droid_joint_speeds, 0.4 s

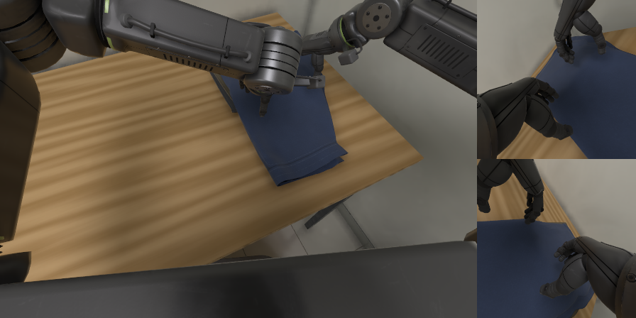R joints 78 58 -74 103 88 -58 -5, 550 -196 894, 3 2 -100, 67 74 4, 56, tips 13 5 105, 18 74 105, 4 74 105, -10 74 102, -23 76 91. L joints 108 4 -106 104 64 -80 106, 478 -88 894, 4 0 -100, -100 -2 -4, 56, tips 13 -5 104, 18 -74 105, 3 -74 105, -10 -74 102, -23 -76 91. Torso joints 606. Base. Head -5 60. Camera 123 -9 1259, 49 -4 -87, -9 -100 0

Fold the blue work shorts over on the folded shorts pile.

[-0.01, -0.02, 0.00, -0.06, 0.02, 0.00, -0.04, 0.31, 0.000, 0.000, 0.000, 0.000, 0.000, 0.000, 0.000, 0.000, 0.000, 0.000, 0.000, 0.000, 0.000, 0.000, 0.000, -0.02, -0.01, -0.01, -0.05, 0.00, 0.02, -0.03, 0.31, 0.000, 0.000, 0.000, 0.000, 0.000, 0.000, 0.000, 0.000, 0.000, 0.000, 0.000, 0.000, 0.000, 0.000, 0.000, 0.000, -0.191, 0.159, -0.460, 0.00, 0.00]
